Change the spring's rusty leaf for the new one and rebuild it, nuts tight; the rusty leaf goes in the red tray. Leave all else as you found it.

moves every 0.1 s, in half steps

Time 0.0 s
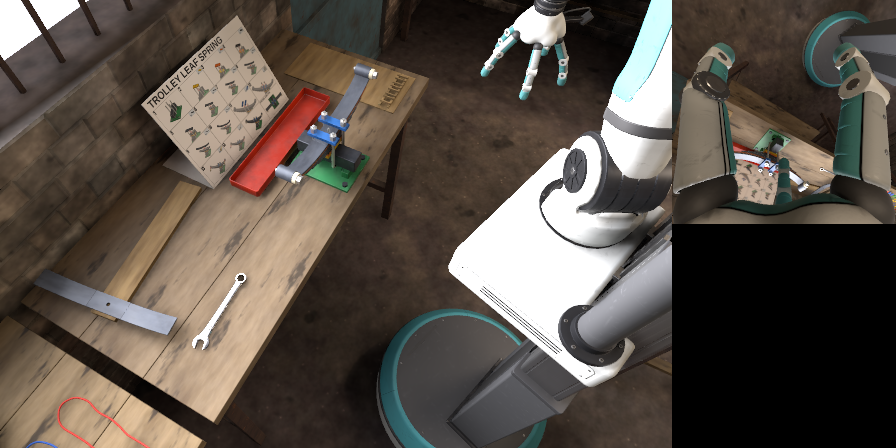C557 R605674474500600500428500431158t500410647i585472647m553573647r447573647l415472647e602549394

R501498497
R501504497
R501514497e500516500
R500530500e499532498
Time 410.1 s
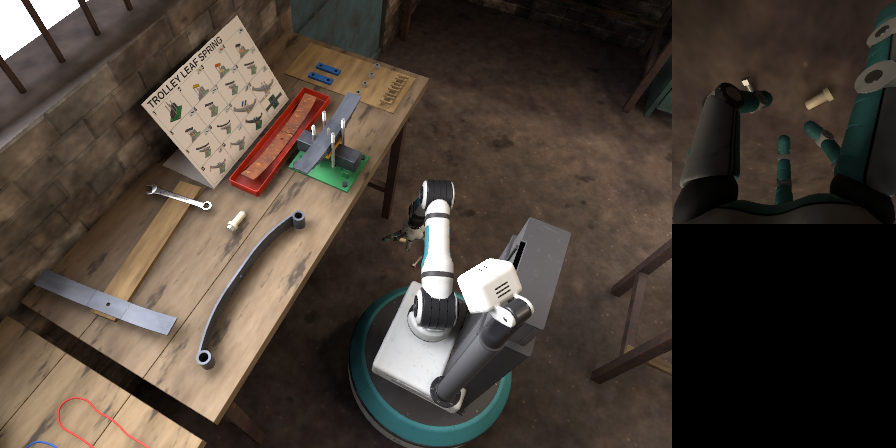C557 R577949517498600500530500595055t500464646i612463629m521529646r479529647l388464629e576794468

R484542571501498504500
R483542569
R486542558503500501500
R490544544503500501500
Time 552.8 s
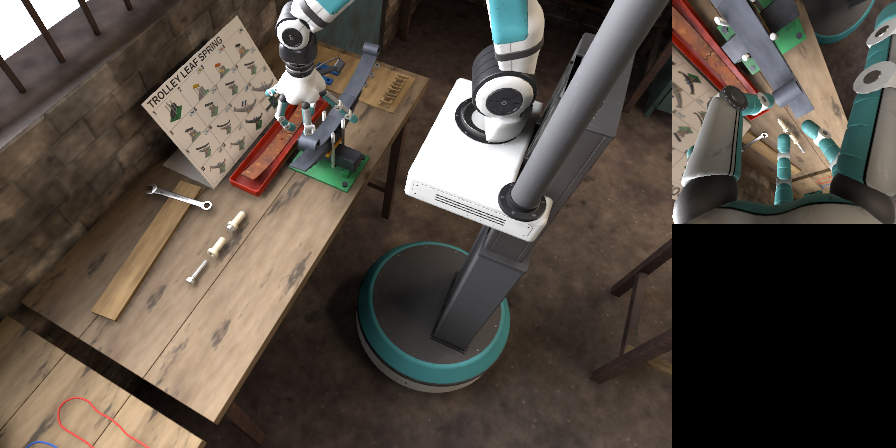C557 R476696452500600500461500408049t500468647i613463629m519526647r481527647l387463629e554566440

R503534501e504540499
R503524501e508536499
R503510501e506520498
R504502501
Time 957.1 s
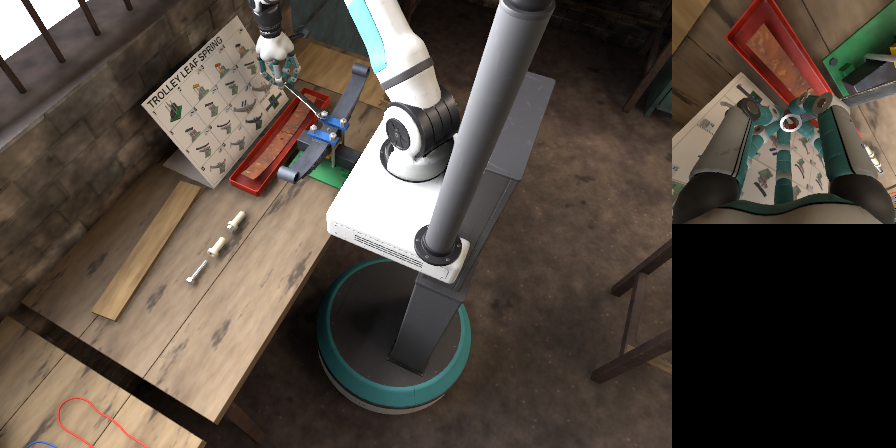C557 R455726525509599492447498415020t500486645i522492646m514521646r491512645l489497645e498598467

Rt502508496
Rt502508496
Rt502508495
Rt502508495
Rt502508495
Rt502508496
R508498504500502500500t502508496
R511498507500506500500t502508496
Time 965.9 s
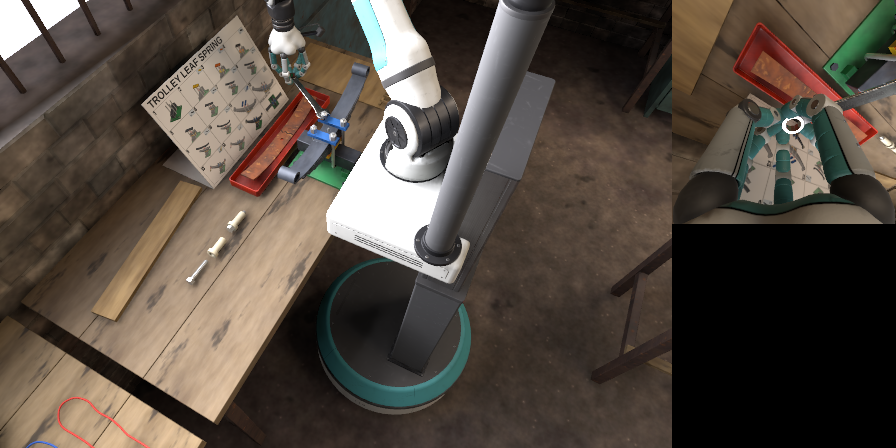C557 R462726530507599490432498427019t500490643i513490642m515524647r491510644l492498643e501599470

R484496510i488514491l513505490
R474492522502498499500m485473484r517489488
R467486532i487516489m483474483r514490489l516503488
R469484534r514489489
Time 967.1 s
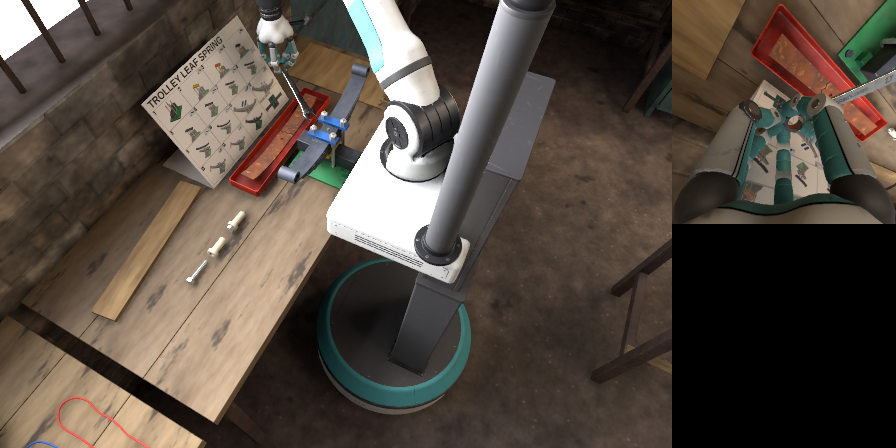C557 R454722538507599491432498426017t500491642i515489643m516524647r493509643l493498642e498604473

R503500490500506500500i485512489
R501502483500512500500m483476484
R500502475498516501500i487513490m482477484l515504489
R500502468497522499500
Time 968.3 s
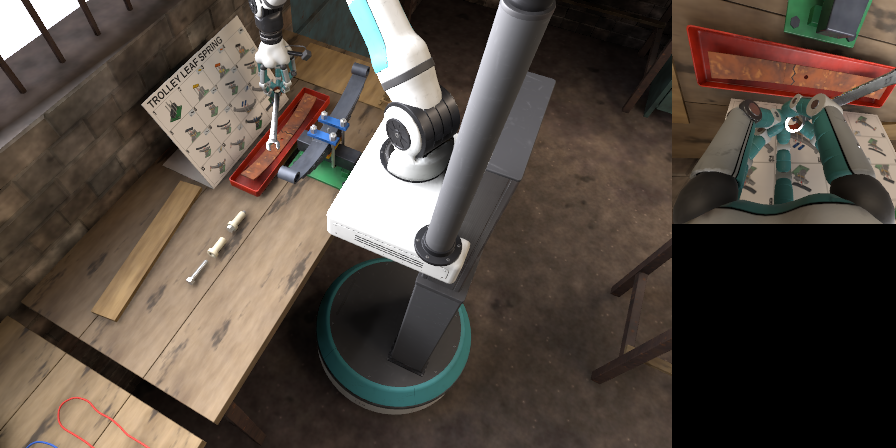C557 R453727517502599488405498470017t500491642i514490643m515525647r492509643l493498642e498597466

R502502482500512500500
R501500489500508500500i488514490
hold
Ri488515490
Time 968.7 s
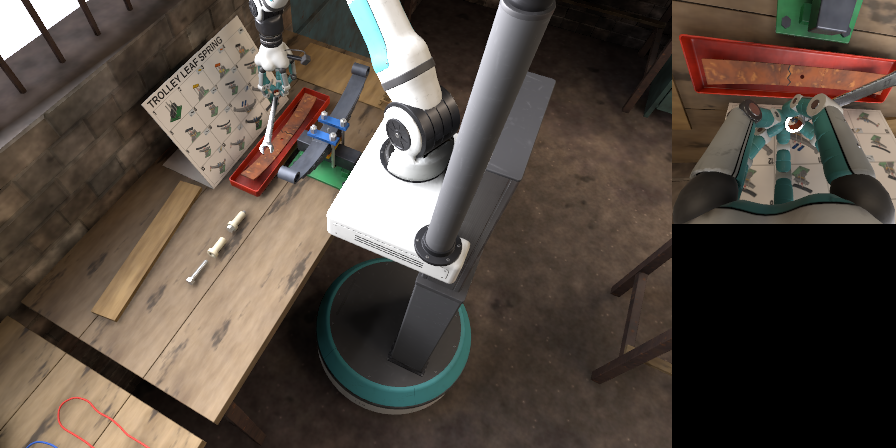C557 R453728515502599488403498475017t500491642i515490643m515525647r492509643l493498642e498596465

hold
hold
R497500486498502501500
R490500472498506501500
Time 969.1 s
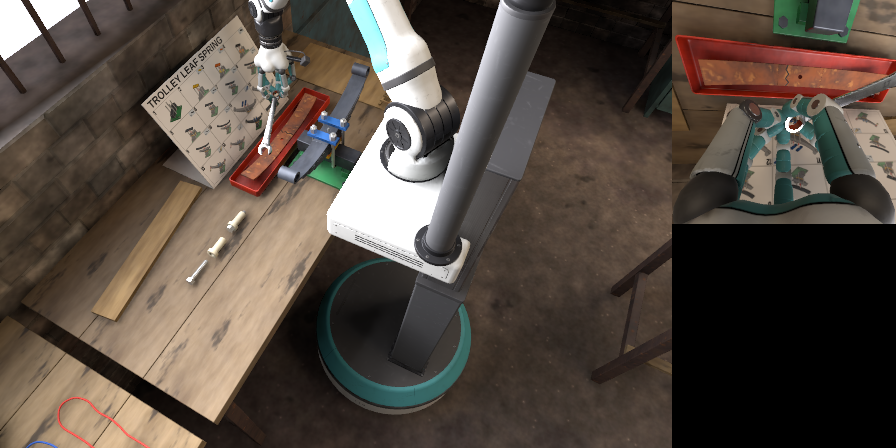C557 R452728513501599487403498476017t500491642i515490643m514525647r492509643l493498642e498596464

R485502456498510501500
R481504443498514501500
R474506431498516501500
R469506422498518501500i488515490
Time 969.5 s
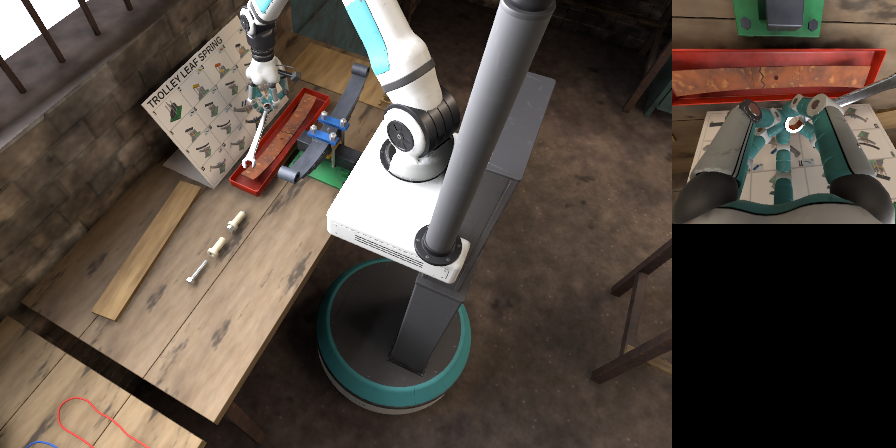C557 R446730500500599487401498487017t500491642i515490643m514525647r492509643l493498642e496594459

R470508417498520501500
R470506417498520501500
R468506420496520501500
R468508420496522501500m485474484
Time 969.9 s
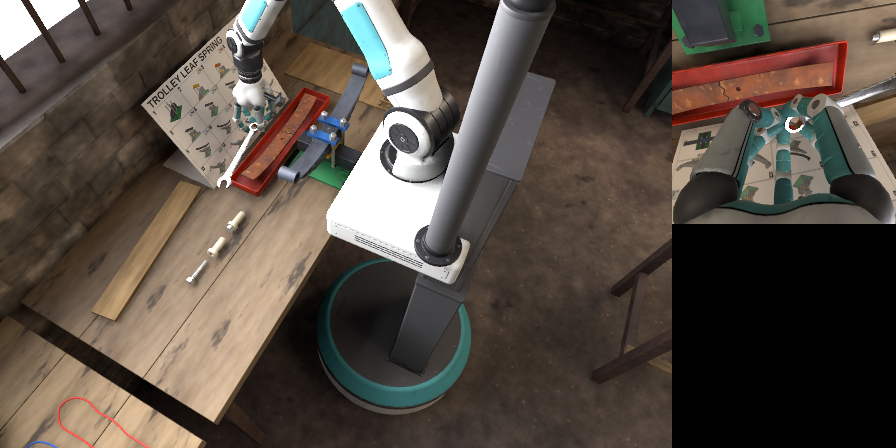C557 R439732482498599486400498502017t500491642i515490643m514525647r492509643l493498642e492591452

R470508419497526503500
R470506419497528503500i488515490
R468506420497532503500
R469508422496534501500
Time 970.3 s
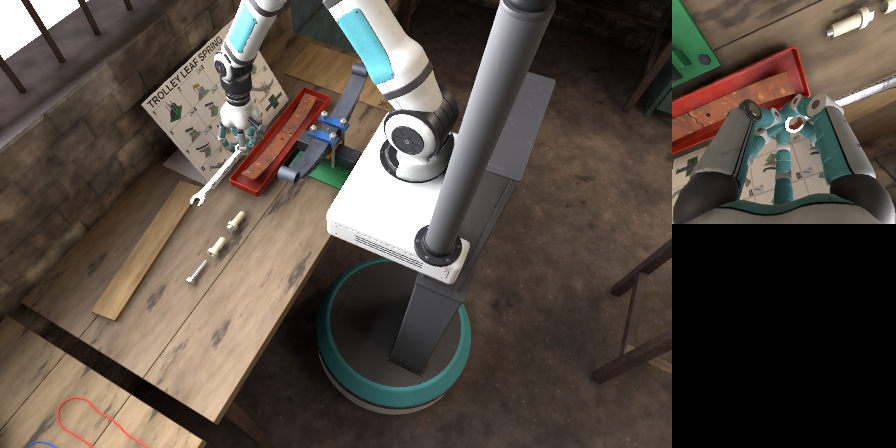C557 R431734464494599487403497525017t500491642i515490643m514525647r492509643l493498642e489590444

R470508424494534502500i488516490
R470506426495536504500
R470506426497536503500
R473508427497536503500
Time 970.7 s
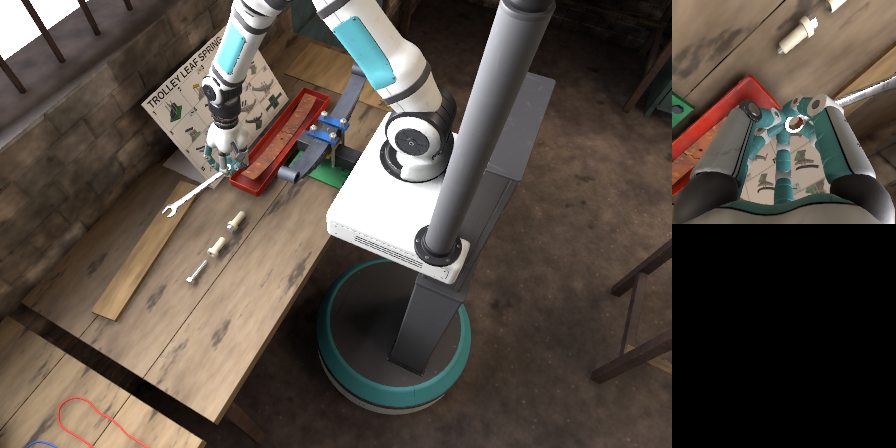C557 R424736447489599487414497551017t500491642i515490643m514525647r492509643l493498642e485590436

R474510437498536505500
R476512453498534505500
R480514467496534506500
R481516475496536506500m486474484
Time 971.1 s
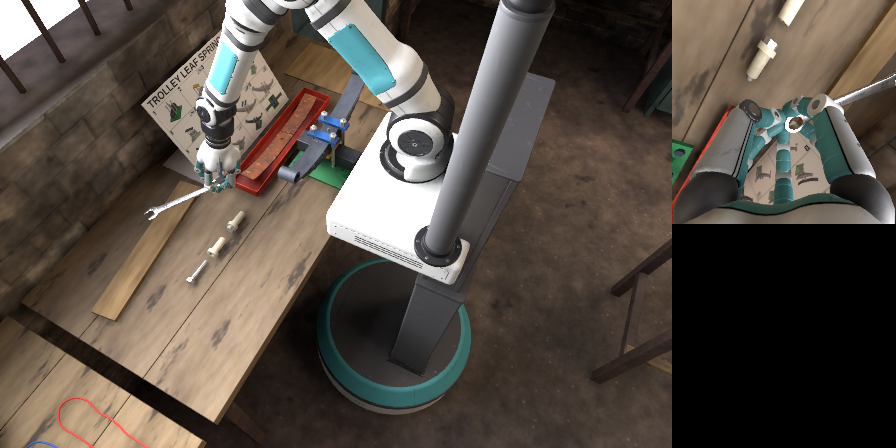C557 R418740438483598489431496572017t500491642i515490643m514525647r492509643l493498642e482592431

R483516482498536505500
R485518486499534504500
R485518488499534504500
R485520493498536505500
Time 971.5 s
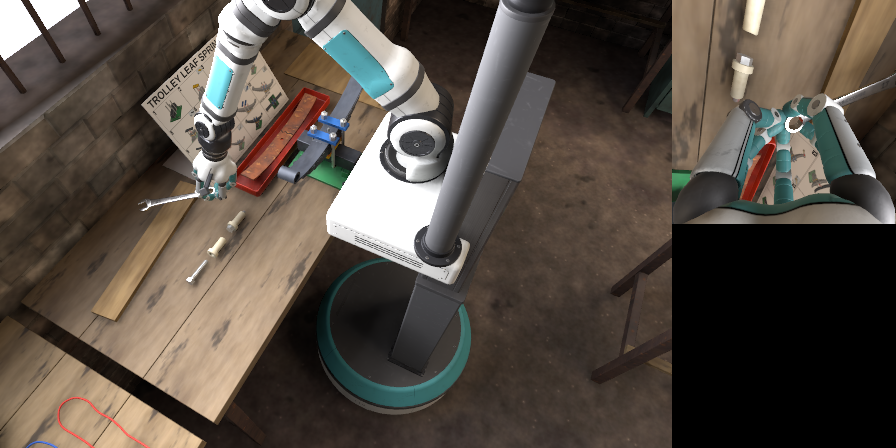C557 R414745435479598494453495588017t500491642i515490643m514525647r492509643l493498642e478594428

R485520494498536505500
R485520494500534506500
R488520496502534506500i488517490
R488518496501534504500
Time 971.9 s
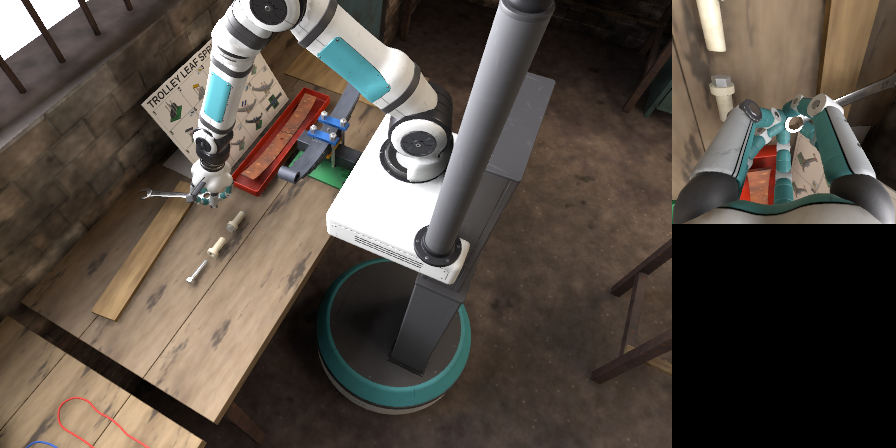C557 R410750434475597500478494597017t500491642i515490644m514525647r492509643l493498642e473598426

R488516496499530504500
R490512497499524504500
R495508498501518504500m486473484r511485488
R497504499501514504500
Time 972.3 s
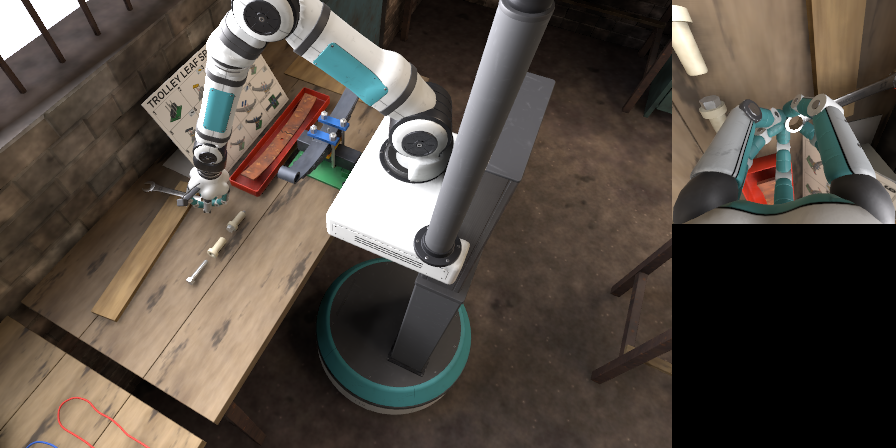C557 R408753433474596505495493600017t500491642i515490644m514525648r492509643l493498642e470601424

R498502501
R501500502501504502500m486473483
hold
hold
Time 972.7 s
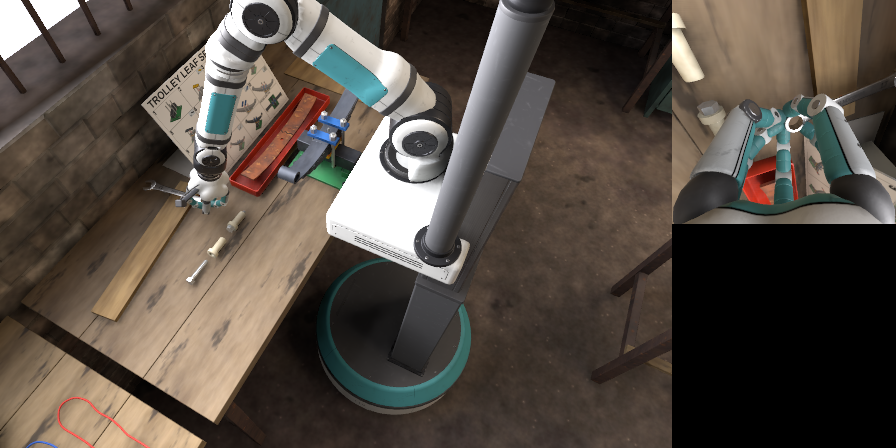C557 R408753433473596506498493600017t500491642i515490644m514525648r492509643l493498642e470602424

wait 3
R503496503i488517489
hold
R501496504
hold
R503496503
hold
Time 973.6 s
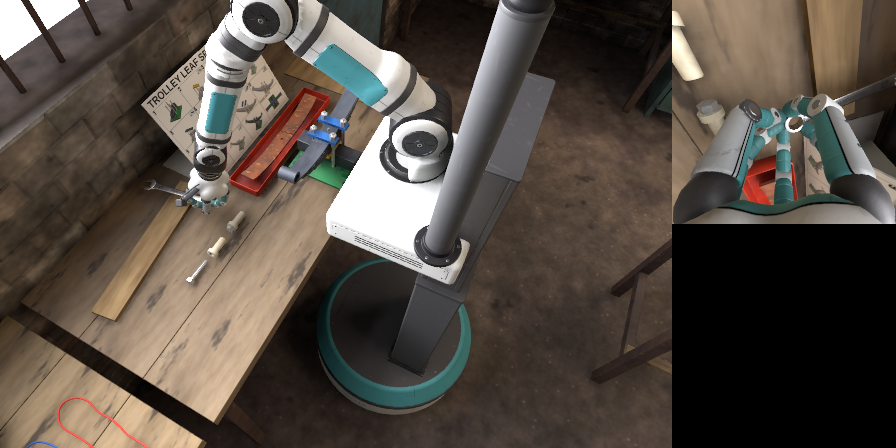C557 R408753433473596506498493600017t500491642i515491644m514525648r492509643l493498642e470602424

R501502502503498503500
R501510502504498505500
R503510501504498505500
R502504499
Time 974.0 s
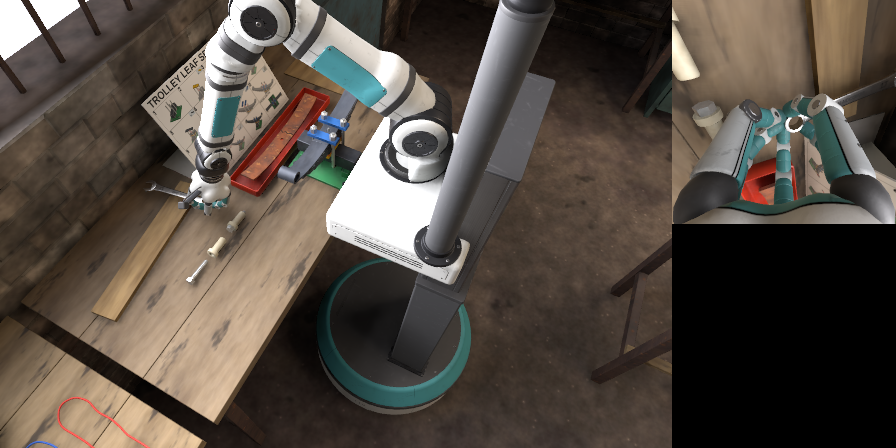C557 R408756433472596507496491600017t500491642i515491644m514525648r492509643l493498642e469603424

hold
R501496502
hold
Rm487472483
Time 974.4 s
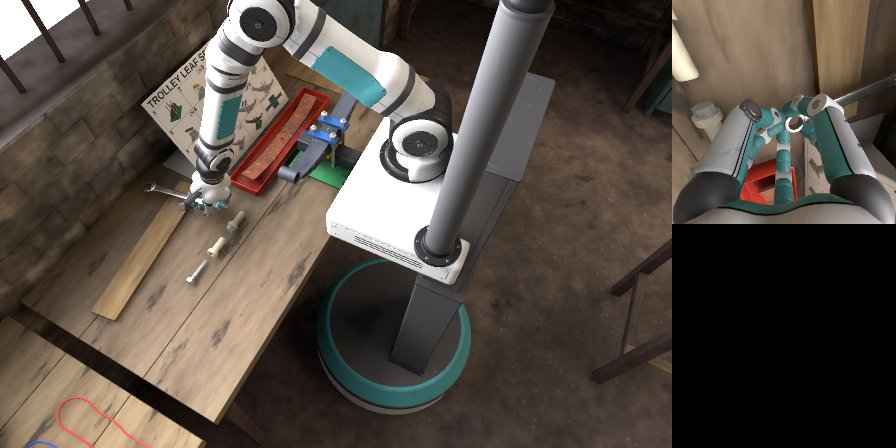C557 R408756433471596508496491600017t500491642i515491644m514525648r492509643l493498642e469603424

hold
hold
Ri488518490
R498494501
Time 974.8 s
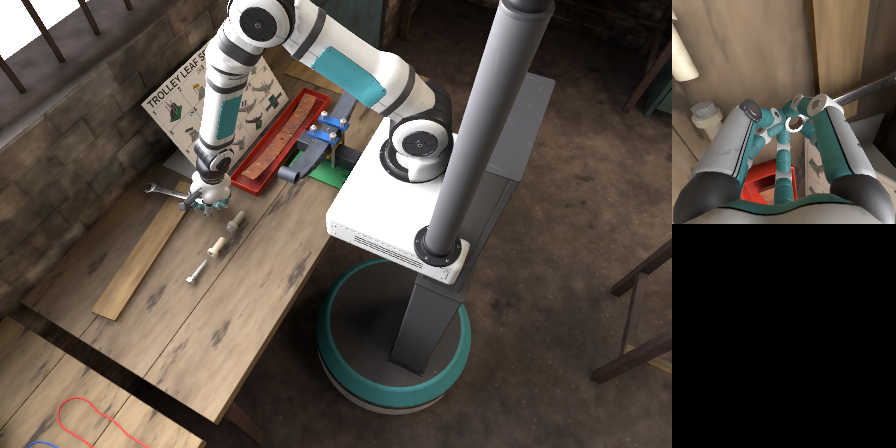C557 R408756433471596508496491600017t500491642i515490644m515525648r492509643l493498642e469603424

hold
Ri488518489
hold
hold
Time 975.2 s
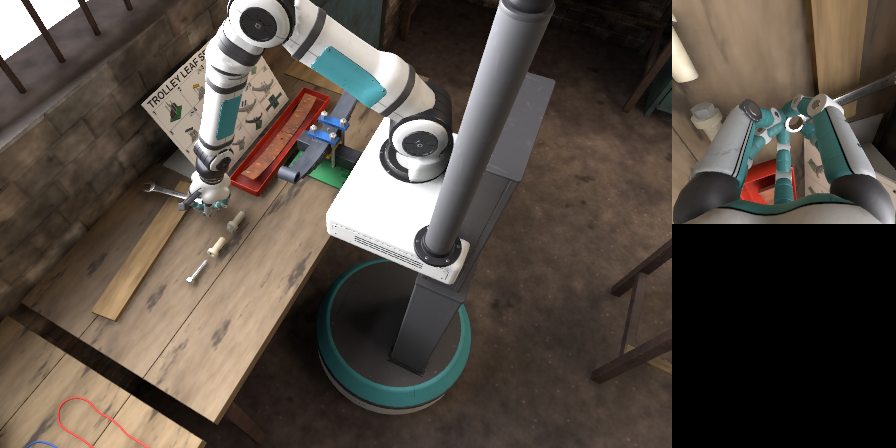C557 R407756433471595508496491600017t500491642i515490644m515525648r492509643l493498642e469603423

R501496502500500500500
R501498502499500498500
R499500503498500494500
R499500503497500491500
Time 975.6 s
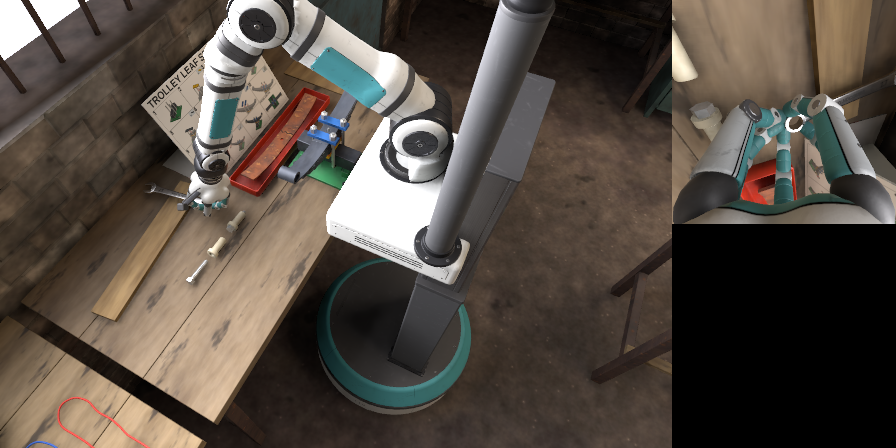C557 R407756433474596508496491600017t500491642i515490644m515525648r492509643l493498642e468604424

R498502501496500489500
R500506500497498491500
R502506499497498492500r510485488
R502506499496500495500r512486488
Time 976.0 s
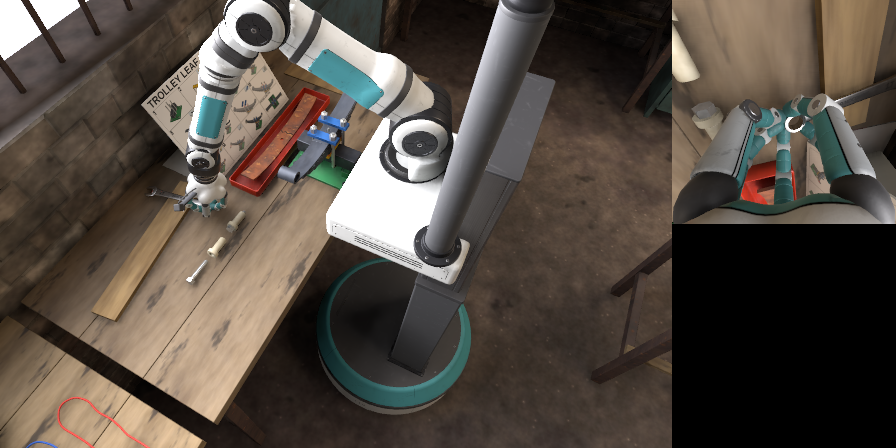C557 R407758433482598505495494600017t500491642i515491643m515525648r492509643l493498642e467606424

R503508501499500496500
R503508503499500496500
R501506502498500494500r511484487
R501506502i489518490
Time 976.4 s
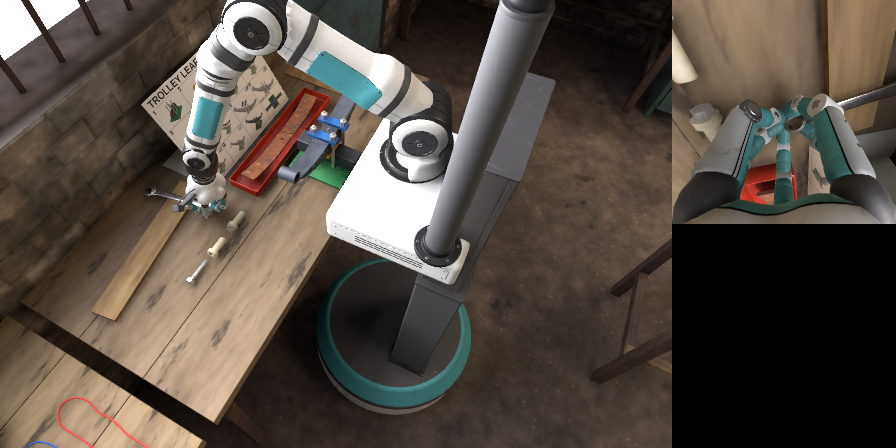C557 R407760433485599504495496600017t500491642i515491643m514525647r492509644l492498642e465608425

R503504501499500498500r512485487
hold
hold
Rt500504498i493507496m493485493r506492494l508502495
Rt500499500i499500500m500499500r500499500l501500500
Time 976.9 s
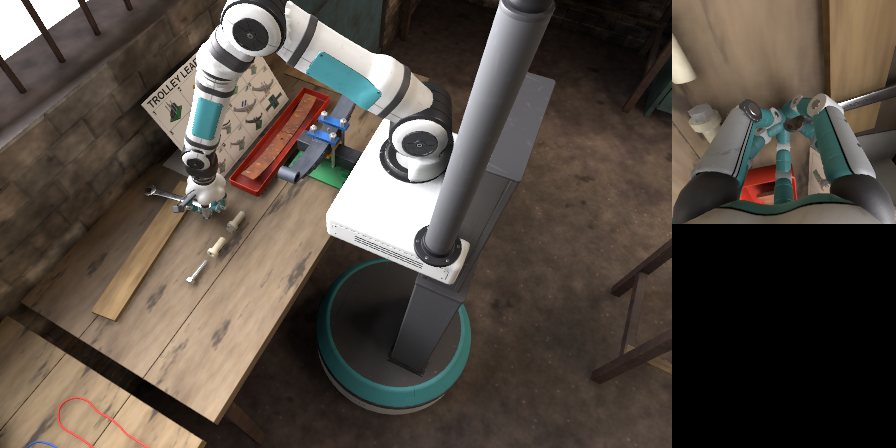C557 R407760433486599503495496600018t500490642i514490643m515525647r492509644l492498642e465609425

Ri501500500m500501500r500501500l499500500
hold
Rt500500499i501501499m500500499r500500499l500500499
Ri501501500m501500500r500500499l499499500
Rt500495500i506500500m503502499r497503499l495498500
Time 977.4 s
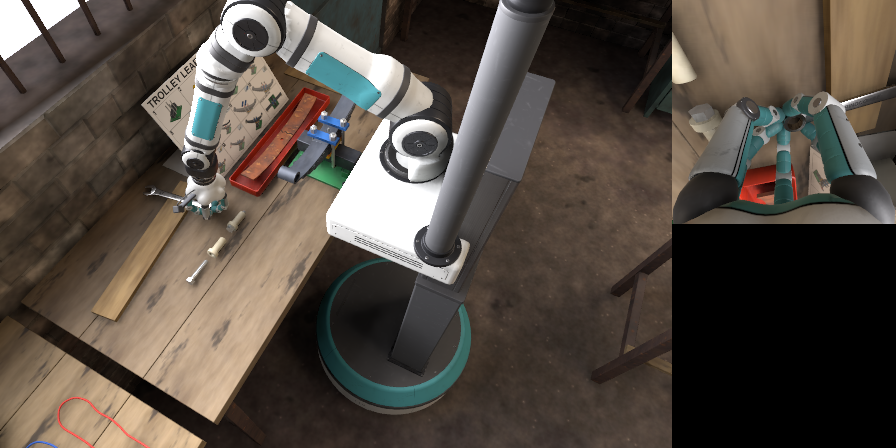C557 R407761433486599503495496600024t500488642i516489643m516528648r490512645l490498643e465609425

Rt500487502i514500502m506504499r494509501l486495502
Rt500486503i517499503m507504499r493510502l485494503
Rt500488503i511500502m504501499l487495503
Ri504501502m501499500r497505501
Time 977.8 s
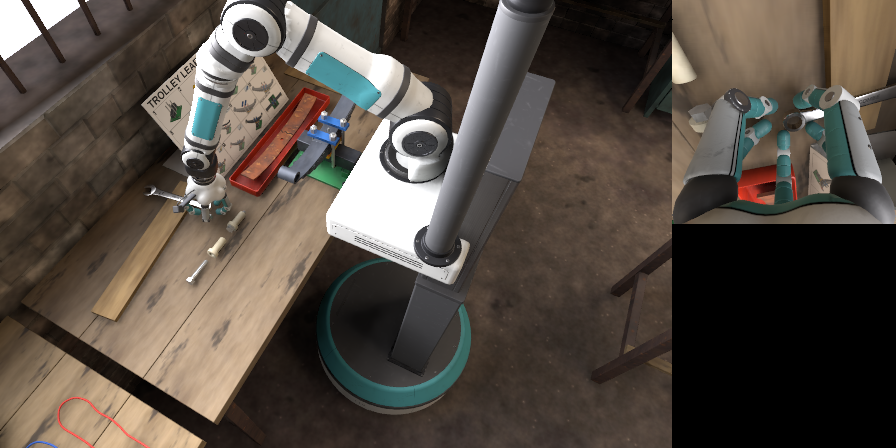C557 R407761433486599503495496600045t500473645i531489646m522531646r484521646l475492645e465609425

Rt500497501i499501501m499497500
Ri498501501m498497500l498499501
Rt500499501i497501500m498497500
hold
R502496499i498501500r500501500
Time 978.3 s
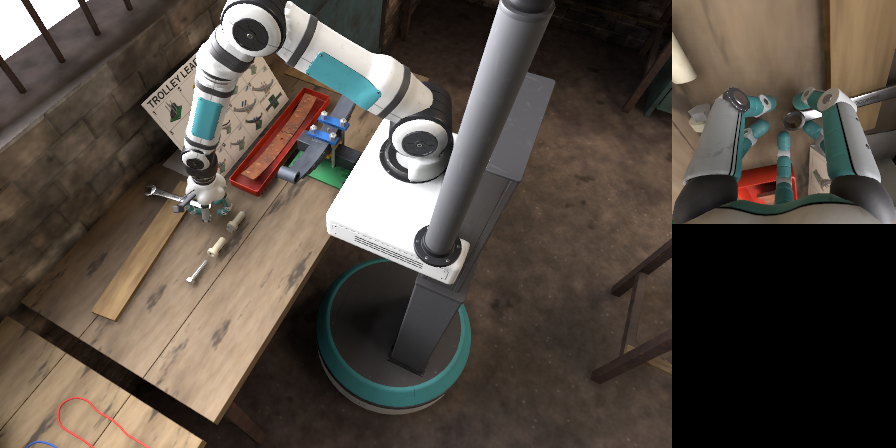C557 R407761433486599503495496600045t500471647i529490647m520528647r483523646l473491646e465609425

hold
R503494501
hold
R503496501
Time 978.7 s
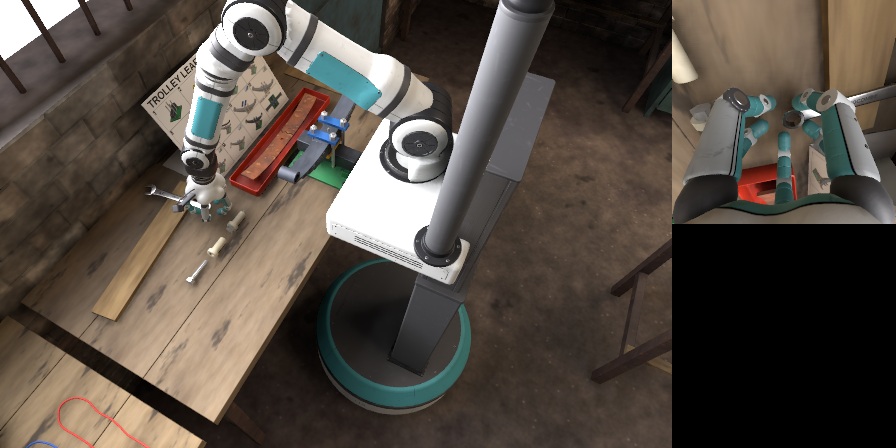C557 R407760433486599503495496600045t500471647i528491647m519527647r483524646l473491647e465608425

Rm499499500
Rm499498500
Rm498497500
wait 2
R504500501
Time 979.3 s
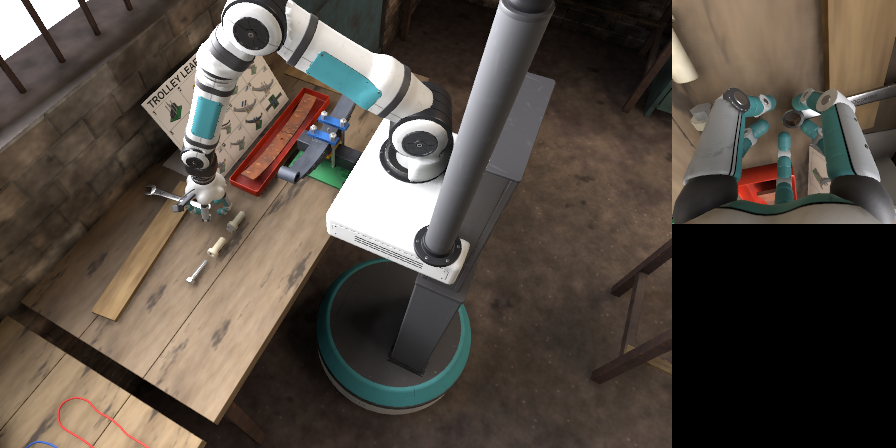C557 R407760433486599503495496600043t500471647i528491647m518525647r483524646l473491647e465608425

Rm499498500
hold
hold
hold
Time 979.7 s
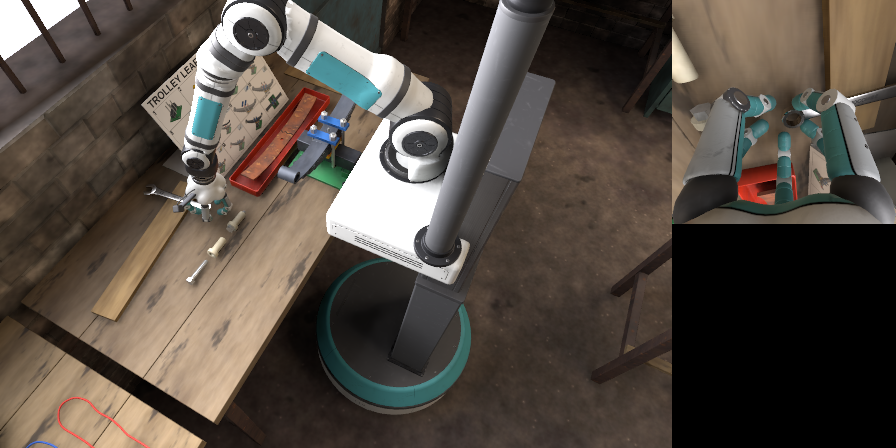C557 R407760433486599503495496600043t500471647i528491647m518524647r483524646l473491647e465608425

R504490501
R503478501499500498500m499498499
R502466499499500496500
R503460501497500492500m500500499
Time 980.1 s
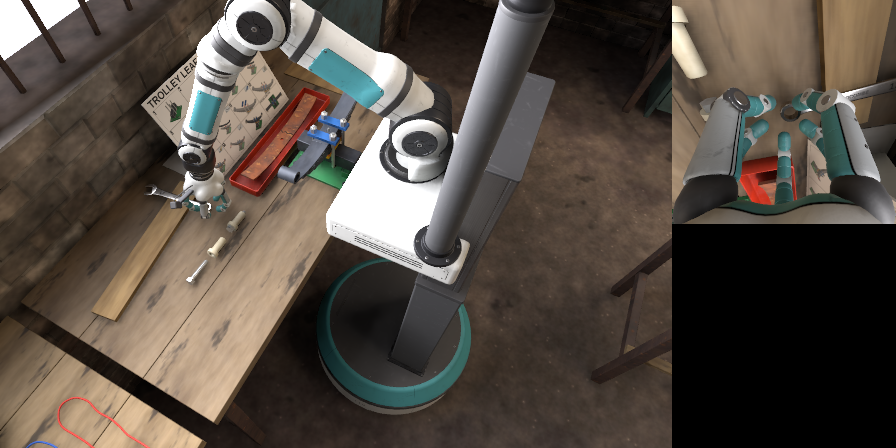C557 R407755433488599503495497600042t500471647i528491647m517523646r483524646l473491647e467606425

R503462501497500491500m500501500
R501468502497500492500
R501482502
hold
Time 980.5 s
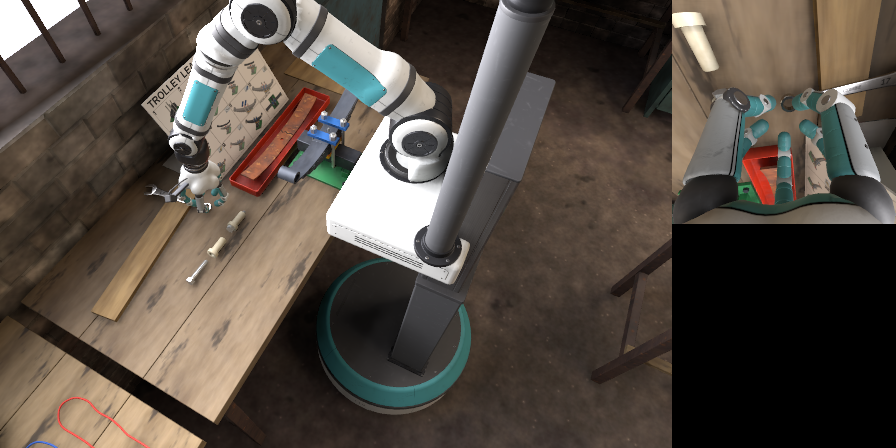C557 R407750433492600501495498600042t500471647i528491647m517524646r483524646l473491647e469603425

hold
hold
R517492511500486500500t500504500i496501500m499498500r501497500l503501500
R532484525500468500500t500506500i495502500m498496500r502496500l505502500
R546474543499450498500i495502500
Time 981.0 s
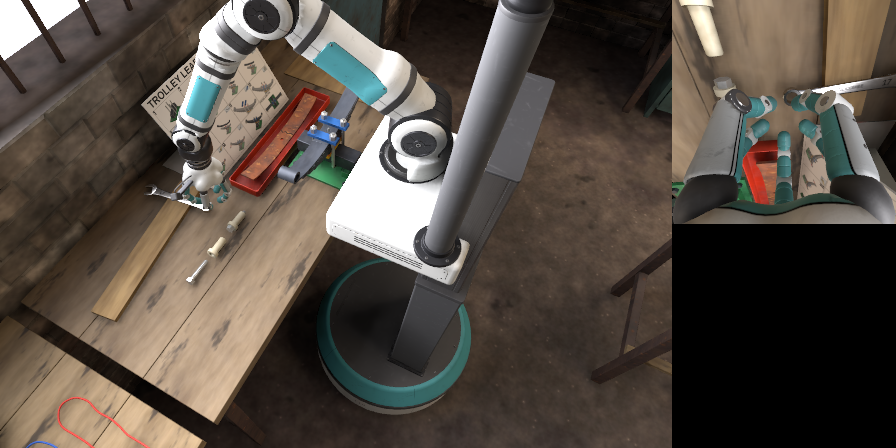C557 R410748435492600501483498599038t500474647i526492647m516522646r484522646l474492647e471601426

R561468555501434497500t500504500i495502500m497496500r503496500l505502500
R567466562501428497500t500502499i497501499m499498499r502498499l503501499
R569466561501426497500t500508496i489503494m494491495r507491495l511503495
R569464561501424497500t500501500i499500500m499499500r501499500l501500500
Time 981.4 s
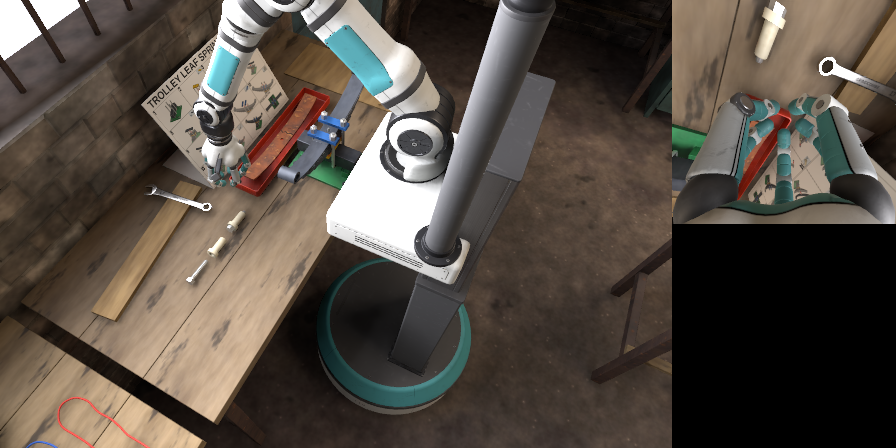C557 R424741448494600498436498577027t500479646i520494646m513518645r487518645l480494645e481593433

R570464563502422499500t500504499i494502498m497496498r503496498l506502498
R571464565502420499500t500506497i491503496m494493496r505493496l509503495
R573462566503420497500t500498501i503499502m501502502r499502502l497499502
R573462566503418497500i506498503
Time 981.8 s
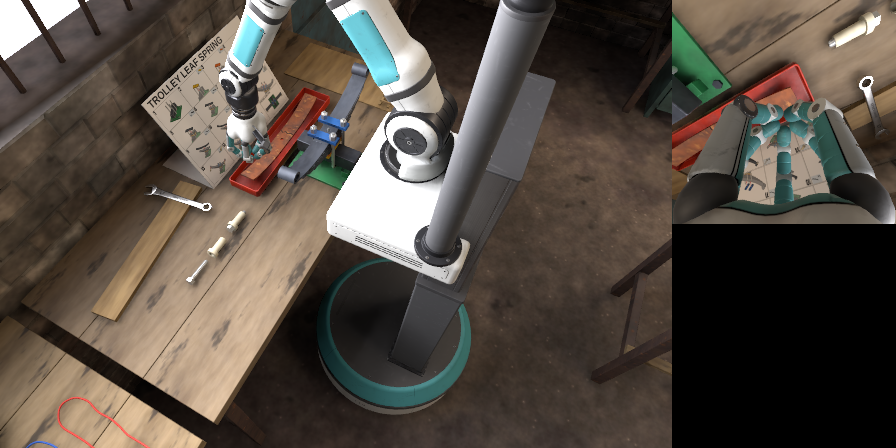C557 R440733462497600496404498527014t500484644i513496643m509512643r491512643l488496642e492586439

R576462567504418499500r496506504
R576462567504418499500
R573462566504418499500
R573462566504418499500
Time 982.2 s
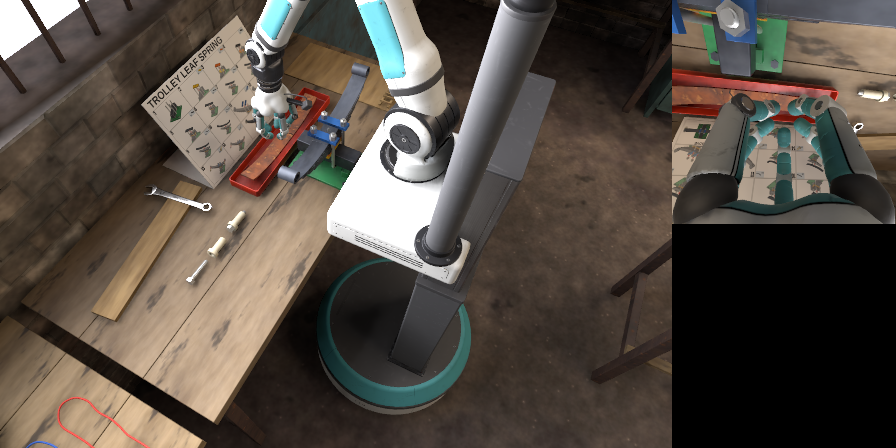C557 R456725476499600497406498465027t500479647i520493647m513517646r487518646l480493647e504580441

R573462566504418499500l499500500
R573464564504420499500
R570466563504424501500
R567466560503426501500
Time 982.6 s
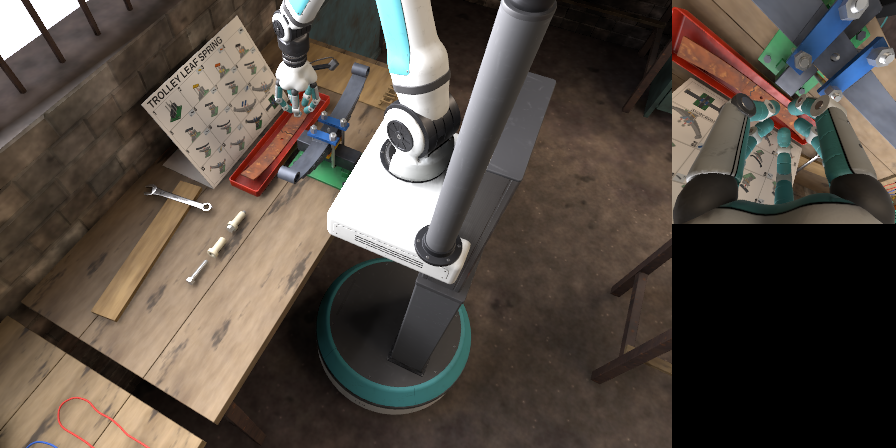C557 R472718490499600499442499418027t500478647i521493647m513517647r487518647l479493647e515577442

R552472548502442499500
R534480533502460499500
R518490515502478499500
hold
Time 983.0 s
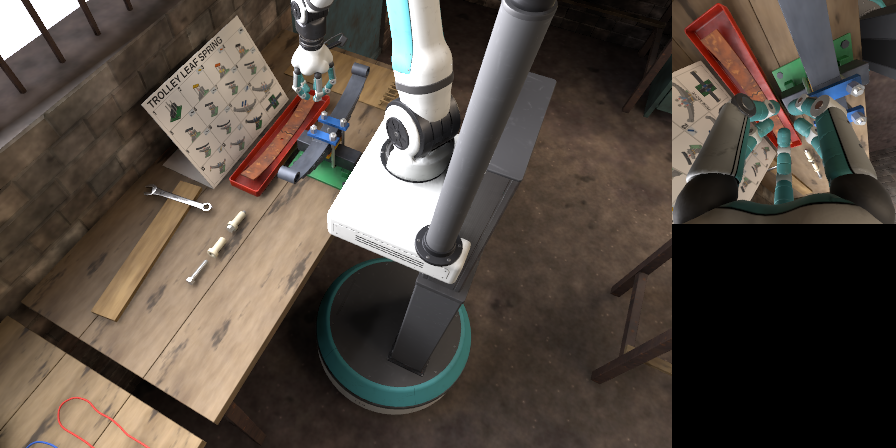C557 R480713498499600499472499404027t500478647i521493647m513517647r487518647l479493647e520576442

hold
hold
hold
hold
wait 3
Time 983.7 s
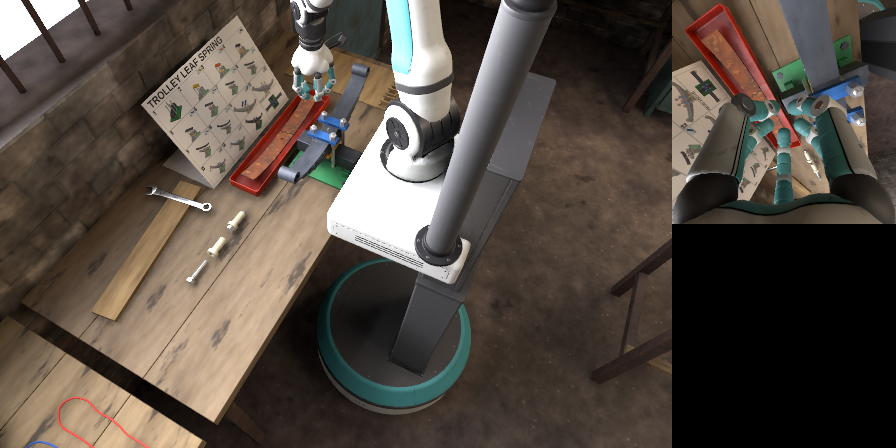C557 R480713498499600500472499404027t500478647i521493647m513517647r487518647l479493647e520576442

B497501500
B485503500
R503498497 B470507500
B458510501
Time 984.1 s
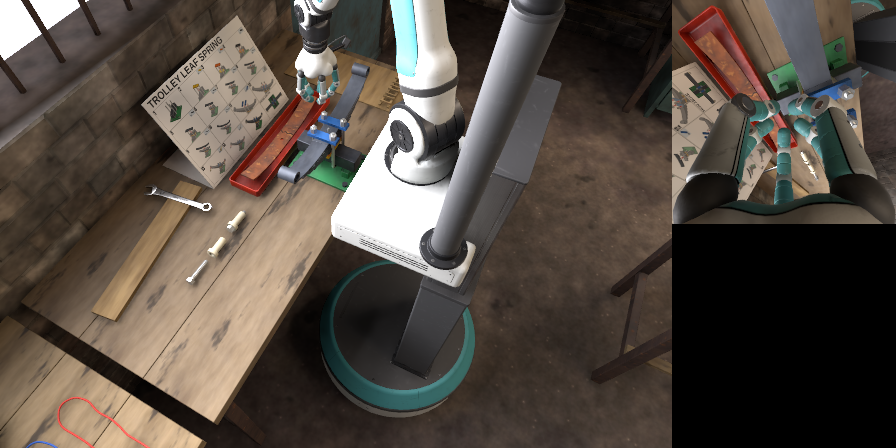C557 R484714494500600499472499404027t500478647i521493647m513517647r487518647l479493647e525576437

B454511501
B457510501
R495502504 B469507500
B485503500
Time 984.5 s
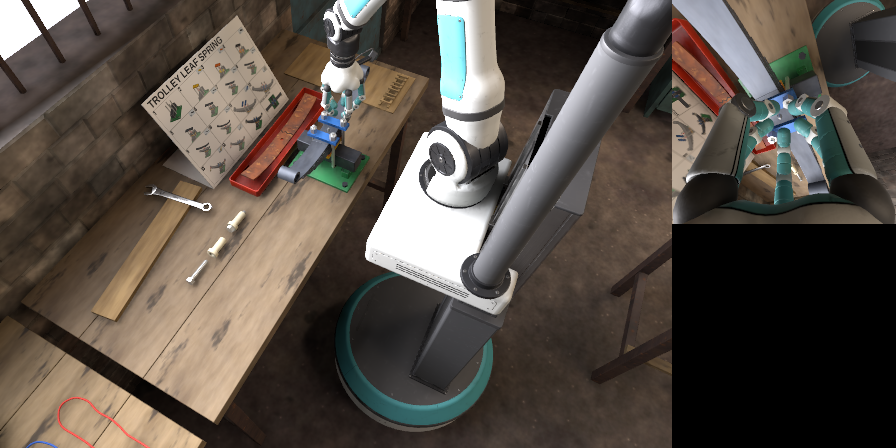C557 R500713481499600500472500404027t500478647i521493647m513517647r487518647l479493647e539576426

hold
hold
hold
hold
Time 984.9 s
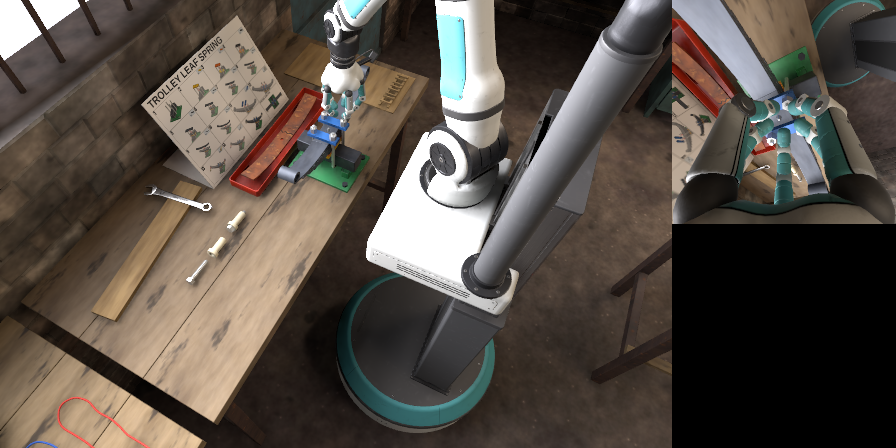C557 R499714482499600500472499404027t500478647i521493647m513517647r487518647l479493647e539576426

hold
hold
hold
hold
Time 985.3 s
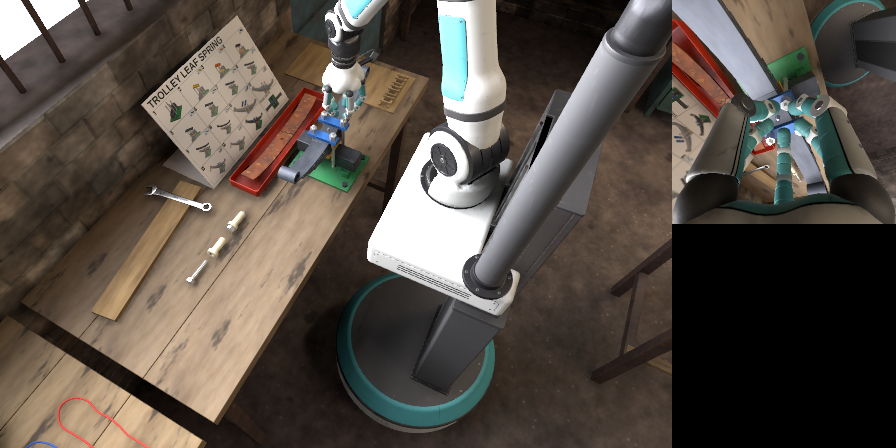C557 R500713482499600500472499404027t500478647i521493647m513517647r487518647l479493647e540576425

R504510499
R505522496
R505534496
R504540499
